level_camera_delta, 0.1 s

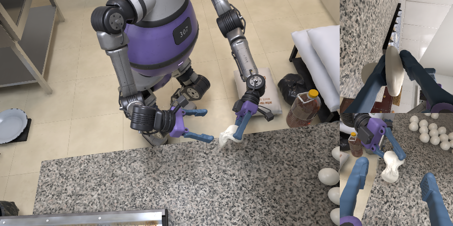R 41 767 446, 88 47 11, 12 0 -99, 85. L 149 851 447, -44 15 -89, 26 -92 -28, 12. Camera 960, -8 83 54, 100 9 0

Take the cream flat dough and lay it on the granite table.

R477490497500500500500 L502512500503500482499
